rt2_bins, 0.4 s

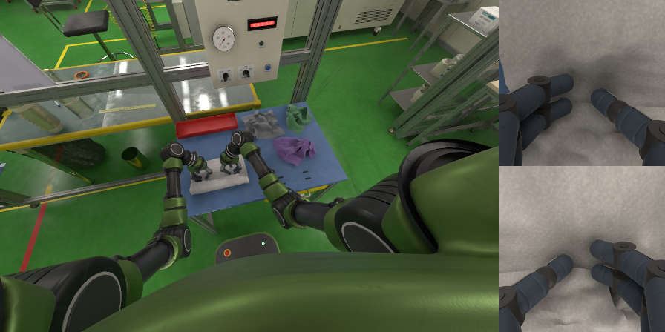R 501 -18 819, -14 0 -99, 0 -100 0, 14, tips 0 -16 146, 12 15 147, -12 15 147. L 502 135 820, -14 0 -99, 0 -100 0, 15, tips 0 17 146, 12 -15 147, -12 -15 147. Base. Camera 97 -15 1634, 45 -11 -88, -23 -97 0

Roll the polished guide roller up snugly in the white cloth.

0 118 128 128 128 128 128 226 128 128 128 128 128 128 128 128 128 119 128 128 128 128 128 226 128 128 128 128 128 128 128 128 128 128 128 128
